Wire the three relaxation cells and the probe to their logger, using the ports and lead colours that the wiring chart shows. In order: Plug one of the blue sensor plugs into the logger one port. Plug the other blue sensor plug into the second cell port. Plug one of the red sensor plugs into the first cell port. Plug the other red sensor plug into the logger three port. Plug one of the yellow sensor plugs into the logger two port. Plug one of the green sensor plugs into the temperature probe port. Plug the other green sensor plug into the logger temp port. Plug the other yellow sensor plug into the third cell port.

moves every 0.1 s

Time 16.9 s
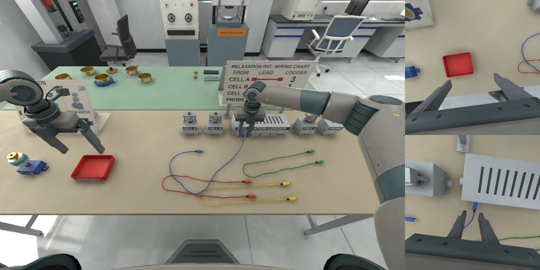C548 R551648383501600500600499498036e615564329 L387614332500600500600500502128e346510267 E500549

R460489478500531501500
R447494482499540501500
R439498484499546501500
R435499485499549500500
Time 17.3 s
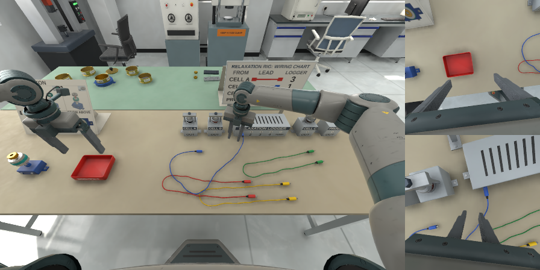C548 R536646377500600500590500457036e608565333 L387614332500600500600500502128e346510267 E500549

R433499484500551500500
R433499484500551500500
R434500484500551501500
R436499485500549501500
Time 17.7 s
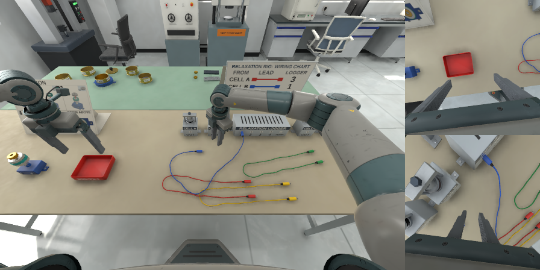C548 R516646372501600499558499418036e591569338 L387614332500600500600500502128e346510267 E500549

R443499486501544501500
R453499488501536500500
R468499491500526500500
R480499494500516501500
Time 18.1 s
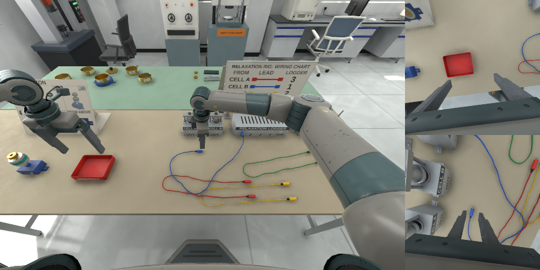C548 R498646367500600500512500401036e577572341 L387614332500600500600500502128e347509267 E500549

R490499497500508501500
hold
hold
hold
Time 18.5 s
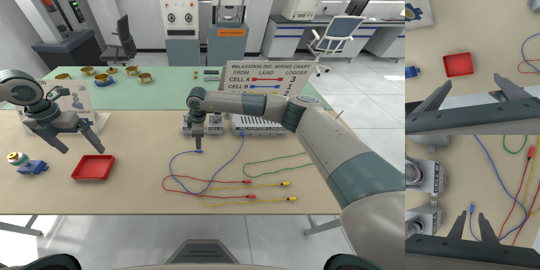C548 R494646366500600499502499400036e575572341 L387614332500600500600500502128e346509267 E500549

R500501500
R500506500
R500516501500501500500
R501526501
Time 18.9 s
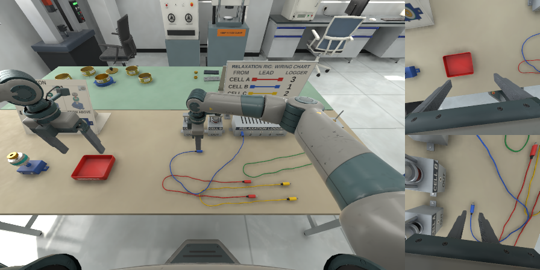C548 R494649367500600499502499400036e575573341 L387614332500600500600500502128e347509267 E500549

R501534500
R501536499
R501530499
R501520499
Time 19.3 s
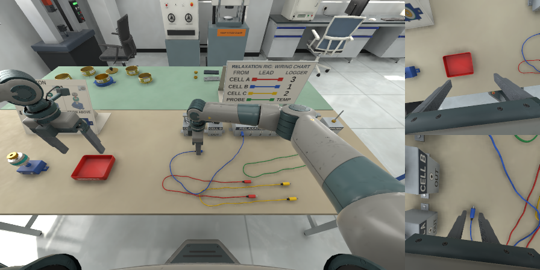C548 R494660367500600499501499400036e573580339 L387614332500600500600500502128e347509267 E500549

R501510499
hold
hold
R501499499501500500464
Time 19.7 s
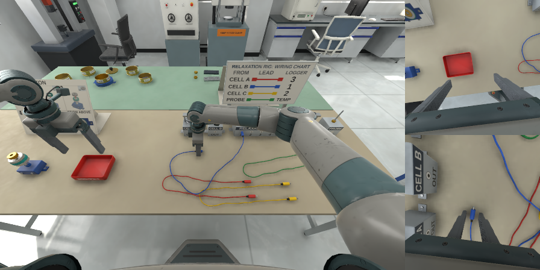C548 R493662367500600499501499400036e573581339 L387614332500600500600500502128e346509267 E500549

hold
R501499499
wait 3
R501495499
R501489499
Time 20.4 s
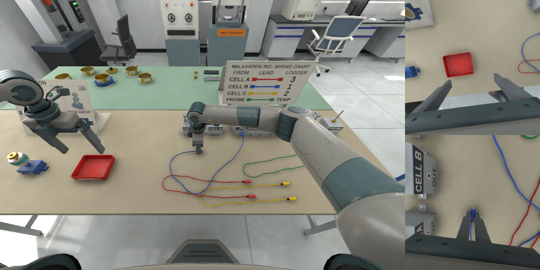C548 R494662367500600500501500400013e573581339 L387614332500600500600500502128e347509267 E500549

R502475500500498500500
R503463500500496500500
R506459502500489500500
R510462503499481500500
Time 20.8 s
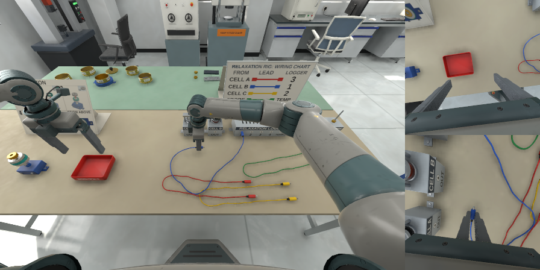C548 R494652367500600500506500400013e575575340 L387614332500600500600500502128e347509267 E500549

R516474505499470500500
R521485507499462500500
R525494508500455500500
R527498509500451500500
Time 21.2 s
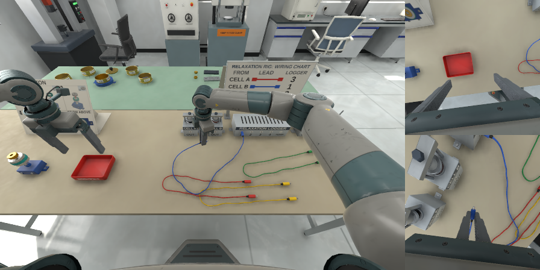C548 R500646370500600499545500411013e580569341 L387614332500600500600500502128e347509267 E500549

R528499510500450500500
R527499510500449500500
R527499510500450500500
R526500511500451500500
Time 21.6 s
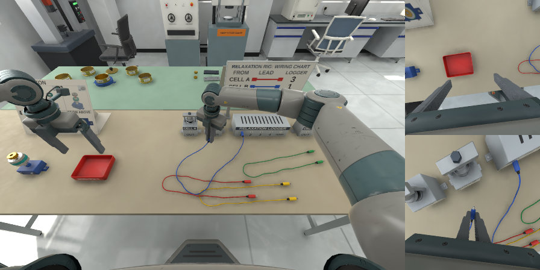C548 R509646374500600499587500450013e586567340 L387614332500600500600500502128e346510267 E500549

R524504513500456500500
R520508515500462500500
R515513517500473500500
R510516518501483500500
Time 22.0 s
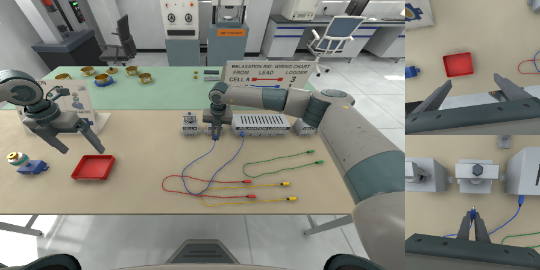C548 R515648379500600499600500494013e589566339 L387614332500600500600500502128e346510267 E500549

R506516517501491500500
R503514513
R501509508
R500505504
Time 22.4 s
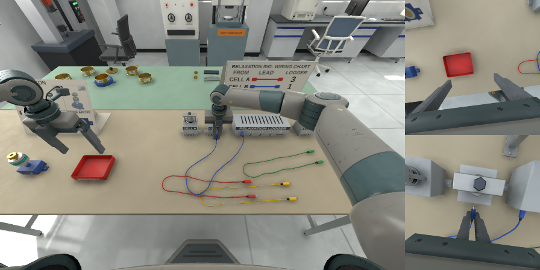C548 R517654384500600499600500502013e587569339 L387614332500600500600500502128e346510267 E500549

hold
hold
hold
R501499500
R500499501
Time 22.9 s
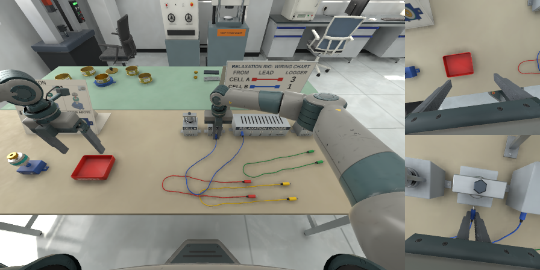C548 R517654385500600500600500502013e587569339 L387614332500600500600500502128e346510267 E500549

R500498503
R499498505
R500498506
R500499507
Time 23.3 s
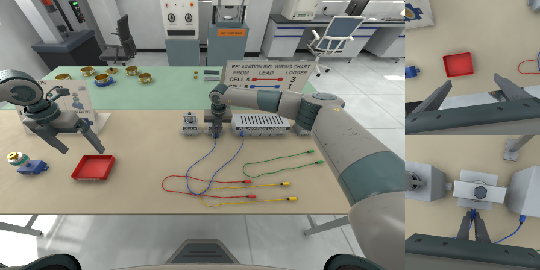C548 R516654387500600500600500502013e585569340 L387614332500600500600500502128e346510267 E500549

R501499507
R501499506
R502499507
R502499508
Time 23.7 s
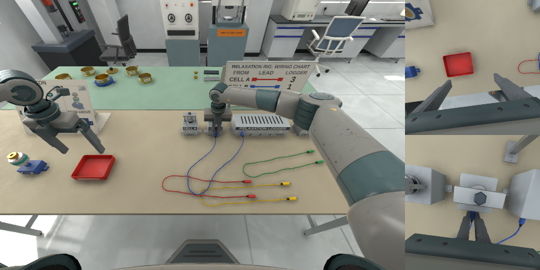C548 R516654389500600499600500502013e584569340 L387614332500600500600500502128e346510267 E500549

R502499510
R502499511
R502499512
R502499513502500500500
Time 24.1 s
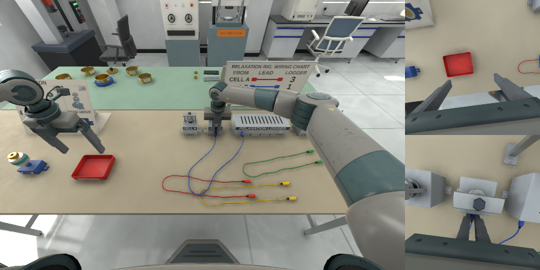C548 R516654391500600498600500502013e582569341 L387614333500600500600500502128e346510268 E500549

R502499513
R501500500501500500500
R501500500502500500500
hold
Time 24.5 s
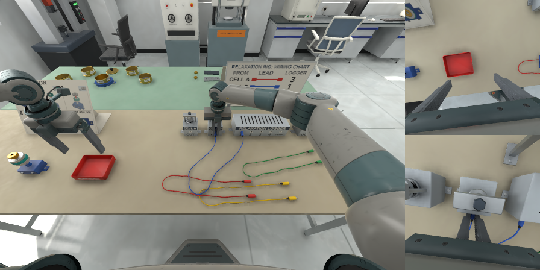C548 R516654390501600498600500502013e582569341 L387614333500600500600500502128e347509268 E500549

hold
hold
hold
R501499499502500500500
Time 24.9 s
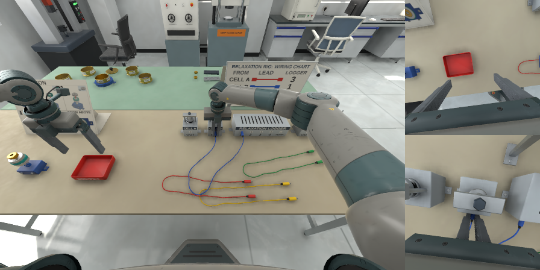C548 R516654390501600498600499502013e582569341 L387614332500600500600500502128e346510267 E500549

R501499498
R501499497
hold
hold
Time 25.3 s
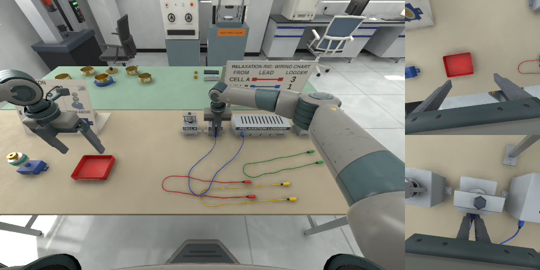C548 R516654390501600500600499502013e583569340 L387614332500600500600500502128e346510266 E500549

hold
R501499497500500500519
hold
hold
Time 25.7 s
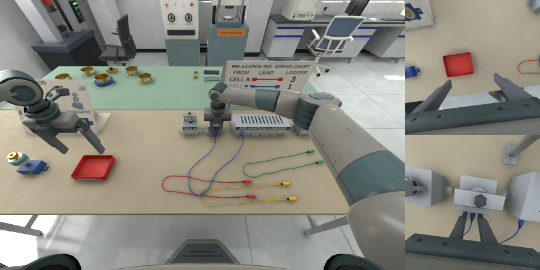C548 R516654389501600500600499502032e583569340 L387614332500600500600500502128e346510267 E500549

hold
R501498498
R501495494
R502489486500501501500
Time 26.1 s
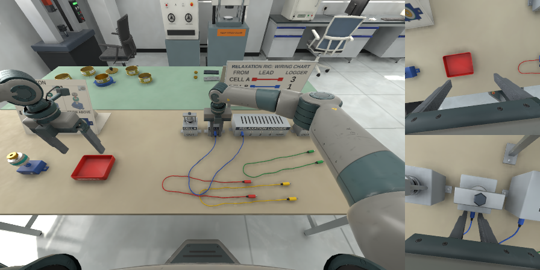C548 R516654389501600500600499502032e584569340 L387614332500600500600500502128e346510267 E500549

R503481474500502501500
R506478463500507500504
R512480453500514500500
R519486443499523500500
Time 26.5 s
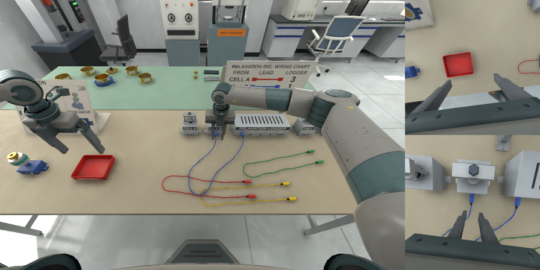C548 R518647376500600501600500492036e592566339 L387614332500600500600500502128e346510267 E500549

R527492435499533500500
R534497428499540500500
R538499422499546500500
R540500419499548501500
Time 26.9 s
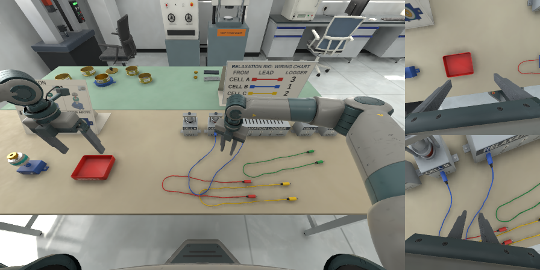C548 R529646353500600501586500448036e609567332 L387614332500600500600500502128e346510267 E500549

R540500418499549501500
R540500418499549500500
R539500419498549500500
R536500424498545500500e539511464
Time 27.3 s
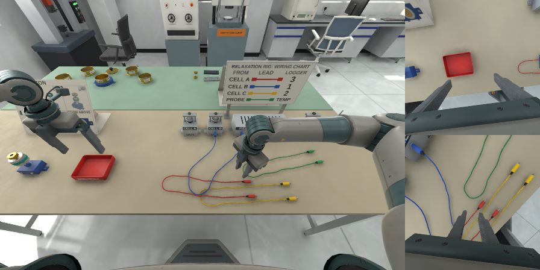C548 R541646330500600501551501414036e625571320 L387614332500600500600500502128e346510267 E500549

R532500433499540500500e534508467
R526500448499531500500
R518500464499522500500
R510500479499513500500
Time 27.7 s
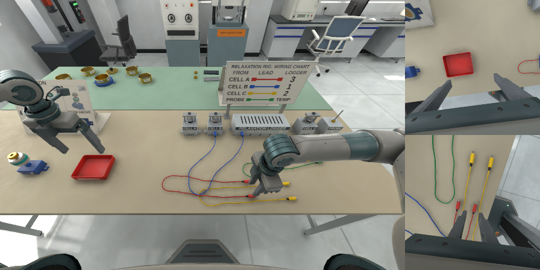C548 R551646311499600501512501401036e635574310 L387614333500600500600500502128e346510267 E500549

hold
hold
hold
hold
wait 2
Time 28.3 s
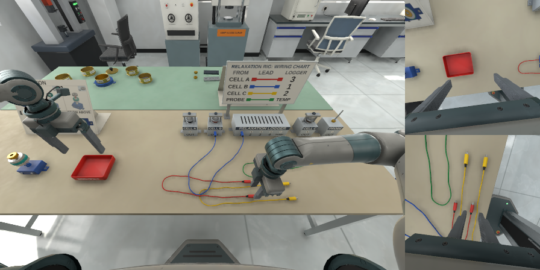C548 R552646309500600500509500400036e637574309 L387614332500600500600500502128e346510267 E500549

R501502500500501500488
R500506500500502500500
R500517500500503500500
R500527500500503500500
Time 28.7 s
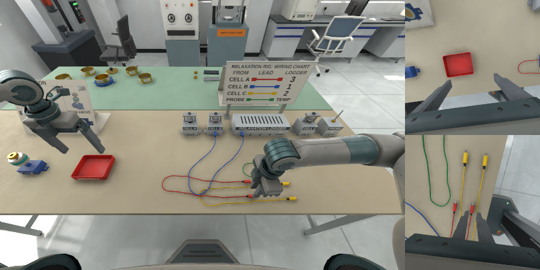C548 R552648310500600500507500400024e636576309 L387614332500600500600500502128e346510267 E500549

R500534500
R500535499
R501529499
R501519499
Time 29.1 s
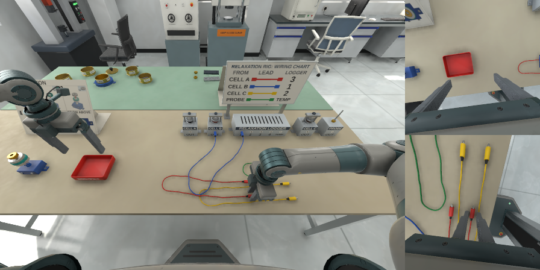C548 R551660310500600499505499400024e636582306 L387614332500600500600500502128e346510267 E500549

R500510499
hold
hold
hold
R501499499500501500476
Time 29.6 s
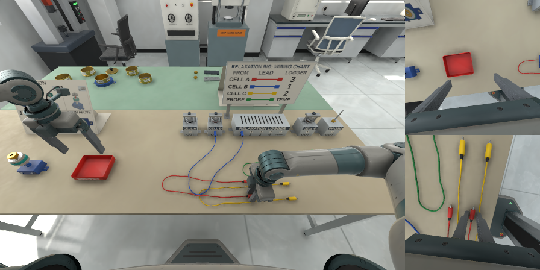C548 R551662310500600500505500400024e635584306 L387614332500600500600500502128e346510267 E500549

hold
hold
hold
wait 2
R501495499
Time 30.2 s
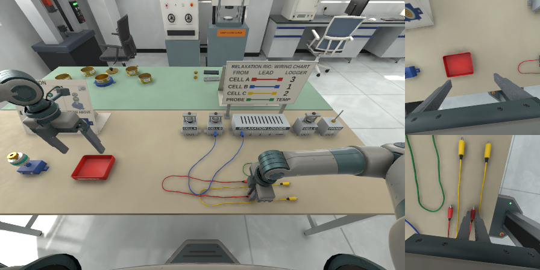C548 R551662310500600500504500400012e636584306 L387614332500600500600500502128e346510267 E500549

R500489500500499500500
R499476501
R495464504500497500500e495479515
R487459512500491500500
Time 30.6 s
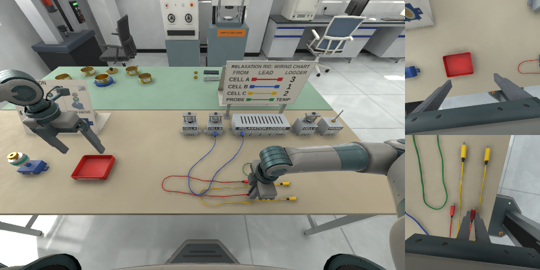C548 R551655310500600500505500400012e635581308 L387614332500600500600500502128e346510267 E500549

R477463523500484500500
R463475536500476500500
R452486547500469500500
R444494555500464500500
